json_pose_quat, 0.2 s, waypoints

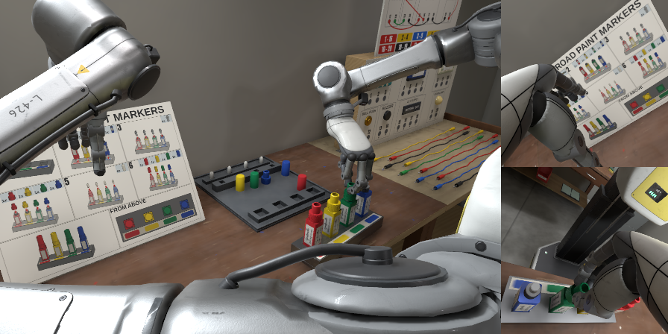R 473 -263 135, 0 0 -100, -95 32 0, 9, tips 16 38 134, 25 63 135, 6 63 135, -11 47 60. L 635 228 274, 0 0 -100, -100 0 0, 104, tips 9 10 133, 25 -112 135, 7 -113 135, -11 -113 131. Base. Camera 41 371 530, 70 -56 -44, -61 -79 3
{"right": {"position": [0.473, -0.263, 0.135], "rotation": [0.000, -0.581, 0.814, -0.001], "gripper": 0.009, "thumb": [0.016, 0.038, 0.134], "index": [0.025, 0.063, 0.135], "middle": [0.006, 0.063, 0.135], "ring": [-0.011, 0.047, 0.060]}, "left": {"position": [0.635, 0.228, 0.274], "rotation": [0.001, 0.707, -0.707, -0.001], "gripper": 0.104, "thumb": [0.009, 0.010, 0.133], "index": [0.025, -0.112, 0.135], "middle": [0.007, -0.113, 0.135], "ring": [-0.011, -0.113, 0.131]}, "base": [0.000, 0.000, 0.000]}

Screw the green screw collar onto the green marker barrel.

{"right": {"position": [0.473, -0.263, 0.134], "rotation": [0.002, -0.363, 0.932, 0.001], "gripper": 0.000, "thumb": [0.014, 0.053, 0.129], "index": [0.024, 0.056, 0.133], "middle": [0.006, 0.056, 0.132], "ring": [-0.011, 0.046, 0.061]}, "left": {"position": [0.635, 0.227, 0.274], "rotation": [0.000, 0.707, -0.707, -0.001]}}
